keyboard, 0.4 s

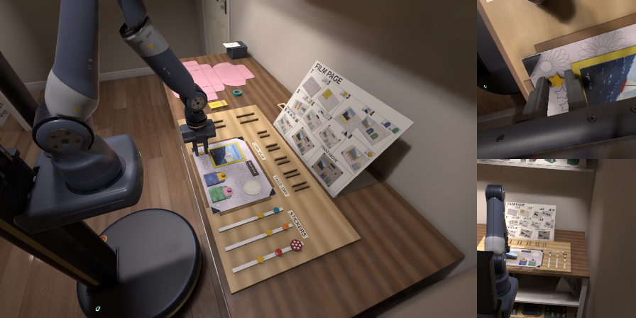R -131 564 585, 0 100 -1, 94 0 35, 24. Base. Camera 594, 1 72 70, 100 -1 0

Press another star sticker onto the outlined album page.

> d9 r30 s18
